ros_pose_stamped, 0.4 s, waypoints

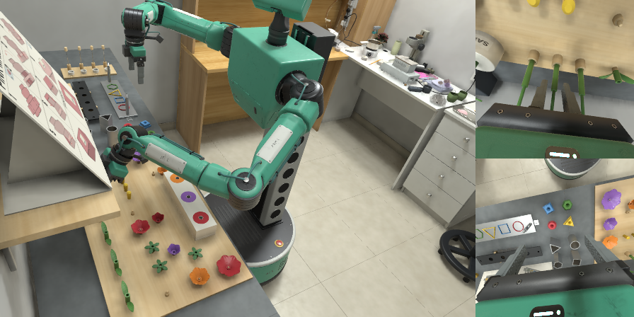R 496 -265 267, 0 0 -100, 2 100 0, 110. L 750 133 96, 57 -1 -82, 1 100 0, 28. Base. Camera 880 1002 922, -47 -63 -62, -86 50 15
right_pose: {position: {x: 0.4958, y: -0.2649, z: 0.2671}, orientation: {x: 0.009, y: 1.000, z: 0.001, w: 0.001}}
right_gripper: {position: 0.1100}
left_pose: {position: {x: 0.7496, y: 0.1333, z: 0.0959}, orientation: {x: 0.006, y: 0.954, z: -0.002, w: 0.300}}
left_gripper: {position: 0.0276}
base: {forward: 0.0000, left: 0.0000, turn_left: 0.000}

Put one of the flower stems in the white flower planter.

right_pose: {position: {x: 0.4960, y: -0.2650, z: 0.2669}, orientation: {x: 0.009, y: 1.000, z: 0.001, w: 0.001}}
left_pose: {position: {x: 0.7628, y: 0.1334, z: 0.0758}, orientation: {x: 0.008, y: 0.954, z: 0.002, w: 0.300}}
base: {forward: -0.0001, left: 0.0000, turn_left: 0.000}
